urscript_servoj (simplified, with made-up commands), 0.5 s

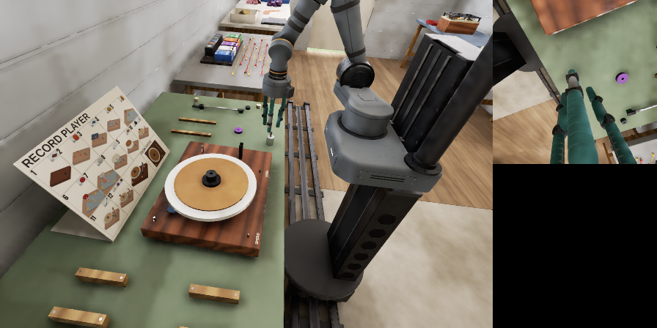R joints 80 -80 19 136 -7 30 -119, 345 -152 110, 0 1 -100, 93 36 0, 48. Torso joints 743. Base. Camera 369 729 651, 5 -75 -66, -99 -12 6
servoj([1.3931, -1.4004, 0.3316, 2.3667, -0.1174, 0.5155, -2.0775])
rq_move(160)
set_torso([0.743])
set_base([0.000, 0.000, 0.0000])

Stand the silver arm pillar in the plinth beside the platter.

servoj([1.4314, -1.3716, 0.3457, 2.3830, -0.1204, 0.4797, -2.1229])
set_base([0.000, 0.000, 0.0001])
